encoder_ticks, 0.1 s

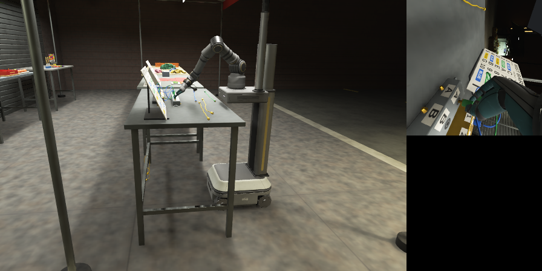R joints -39 51 -52 125 -48 -70 -12, 519 21 886, 70 -13 -71, 24 97 5, 0, tips 12 32 104, 13 52 105, 6 38 53. Torso joints 577. Base. Camera 621 1943 1203, -15 -94 -31, -99 15 2
1601,2628,1451,3472,1497,1246,1907,0,12,32,104,13,52,105,6,38,53,577,0,0,2048

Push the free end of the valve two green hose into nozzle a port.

1605,2635,1456,3470,1503,1244,1903,0,15,51,96,16,33,98,6,38,53,577,0,0,2048
